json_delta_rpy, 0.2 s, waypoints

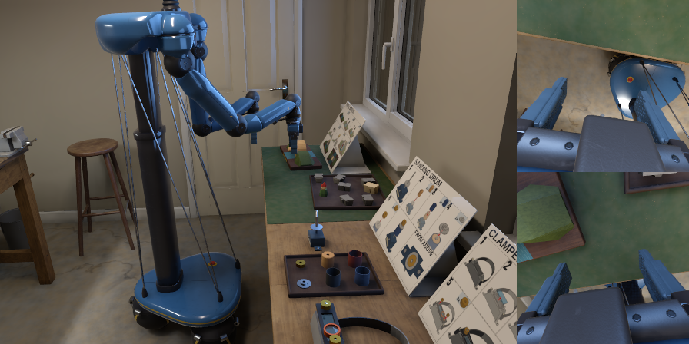R 522 102 134, 0 0 -100, 0 -100 0, 94. L 334 385 101, 0 0 -100, 0 -100 0, 94. Base. Camera 368 -1791 765, -1 93 -37, 100 -1 -3

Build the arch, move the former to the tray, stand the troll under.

{"right": {"position": {"x": -0.3, "y": -0.1, "z": -0.8}}, "left": {"position": {"x": -0.3, "y": -0.1, "z": -0.6}}}
